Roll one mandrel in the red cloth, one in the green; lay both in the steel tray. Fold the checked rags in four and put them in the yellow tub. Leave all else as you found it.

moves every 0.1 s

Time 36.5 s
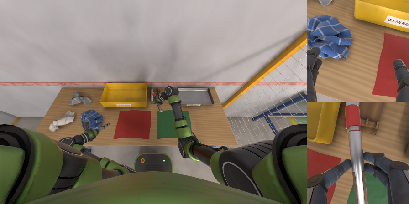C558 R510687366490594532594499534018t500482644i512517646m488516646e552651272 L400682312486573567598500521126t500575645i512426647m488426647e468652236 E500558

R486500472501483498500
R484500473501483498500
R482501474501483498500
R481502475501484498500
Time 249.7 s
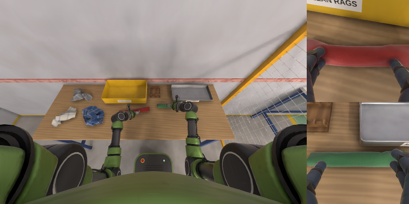C558 R547694368501577564599493508118t500432646i512567647m488567647e558655248 L452710356488581557599506513118t500568645i512433647m488433646e448654235 E500558

L499498507
L499498507500501500500
L499498508
L499499508
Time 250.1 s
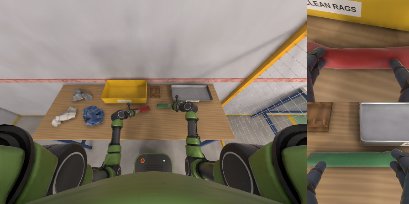C558 R547694368501577564599493508118t500432646i512567647m488567647e558655248 L452709358488581557599506512118t500568645i512433647m488433646e448655238 E500558

L499499508
L499499508
L499499508
L499500507
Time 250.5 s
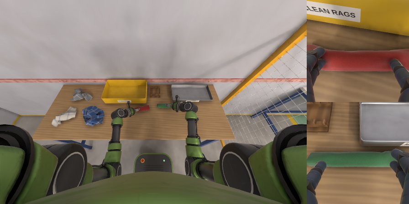C558 R547694368501577564599493508118t500432646i512567647m488567647e558655248 L451709361489581558599506512118t500568645i512433647m488432646e447655241 E500558

hold
hold
Lm500501501
Lm500502501
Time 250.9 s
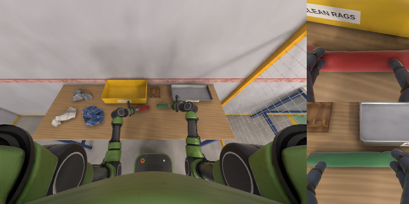C558 R547694368501577564599493508118t500432646i512567647m488567647e558655248 L451709362488581557599506512118t500568645i512433647m488432646e447655242 E500558

hold
L500499500500501500500m500501500
L500499499
hold
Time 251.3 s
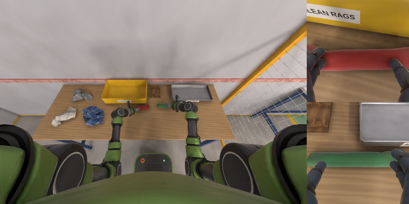C558 R547694368501577564599493508118t500432646i512567647m488567647e558655248 L451709362489581557599506511118t500568645i512433647m488433647e447655242 E500558

hold
L500497499
L500493499
L500487498
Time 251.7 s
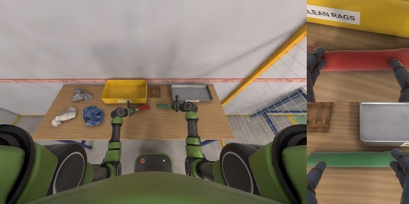C558 R547694368501577564599493508118t500432646i512567647m488567647e558655248 L451708362489581557599506511118t500568645i512433647m488433647e447655242 E500558

L500483497
L500479495
L500476494
L500476493
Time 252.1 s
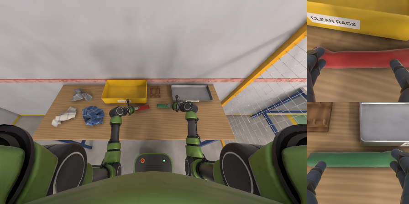C558 R547694368501577564599493508118t500432646i512567647m488567647e558655248 L451700361489581557599506511118t500568645i512433647m488433647e448655241 E500558

L500478492
L500482493
L500486494
L500491496
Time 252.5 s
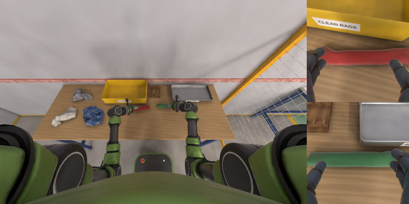C558 R547694368501577564599493508118t500432646i512567647m488567647e558655248 L451695359489581557599506511118t500568645i512433647m488433647e448655239 E500558

hold
hold
hold
R500498499 L500498499
R500492499e500493501 L500493499e500493500
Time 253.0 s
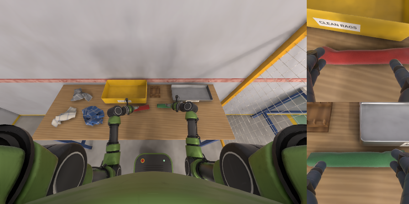C558 R547694368501577564599493508118t500432646i512567647m488567647e558655248 L451694358489581557599506511118t500568645i512433647m488433647e448655239 E500558

R500484499e500484501 L500484499e500484500
R500475499e500476501 L500474499e500477500
R500469499e500474501 L500468499e500474501
R500469499e500474501 L500469499e500474501
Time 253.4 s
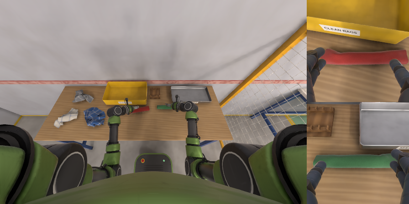C558 R547693368501577564599493508118t500432646i512567647m488567647e558656248 L451693358489581557599506511118t500568645i512433647m488433647e448656239 E500558

R500471499e500474501 L500471499e500474501
R500473499e500474501 L500473499e500474500
R500476499e500474500 L500477499e500474500
R500484499e500478500 L500484499e500478500
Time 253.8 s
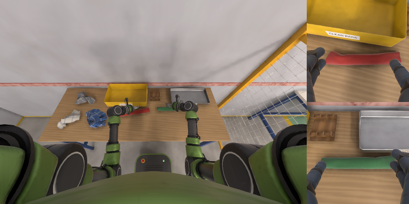C558 R547693368501577564599493508118t500432646i512567647m488567647e558656248 L451693358489581557599506511118t500568645i512433647m488433647e448656239 E500558

hold
hold
hold
hold
B501501501
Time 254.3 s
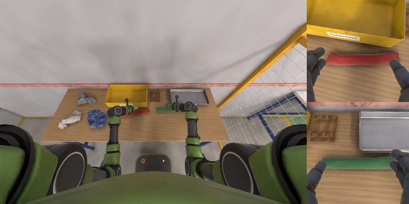C558 R547694368501577564599493508118t500432646i512567647m488567647e558655248 L451694358489581557599506511118t500568645i512433647m488433647e448655238 E500558

B504510510
B508525523
B512538536
B515546543
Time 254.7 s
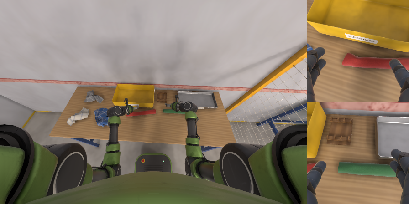C558 R545694369500576564599494508118t500432646i512567647m488567647e557655247 L449694359488581558599507511118t500568645i512433647m488433647e447655240 E500558

B515547544
B513540537
B509526525
hold
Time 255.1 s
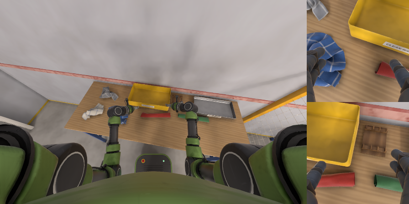C558 R550694367502577564599492507118t500432646i512567647m488567647e563655245 L454695357490581557599505511118t500568645i512433647m488433647e454654236 E500558

hold
hold
hold
hold
